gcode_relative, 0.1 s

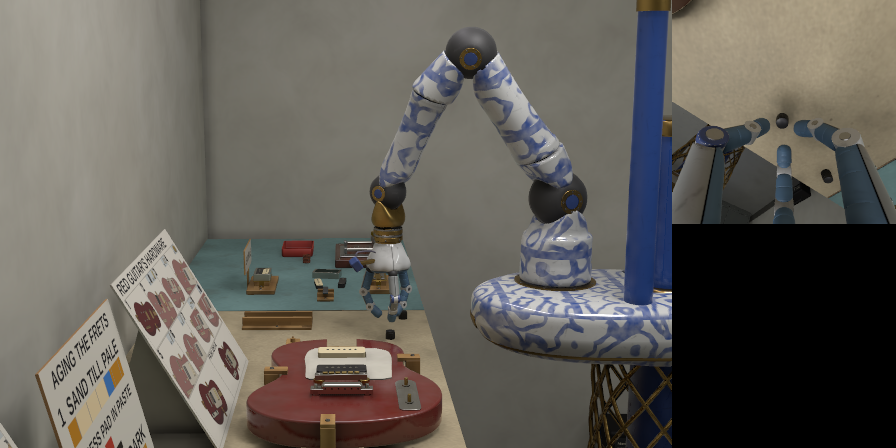R 391 -44 57, -1 1 -100, 19 -98 -1, 30, tips 0 -27 146, 18 11 145, -18 11 145. Base. Camera 484 1850 600, 1 -98 -19, -100 -1 -1

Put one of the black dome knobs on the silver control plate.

G91 G1 X0.0 Y0.0 Z0.0 A0.0 B0.0 C0.0 S23.2
M100 (thumb) 0.0 -10.9 5.6
M100 (index) 17.6 10.0 7.7
M100 (middle) -17.4 9.9 7.8
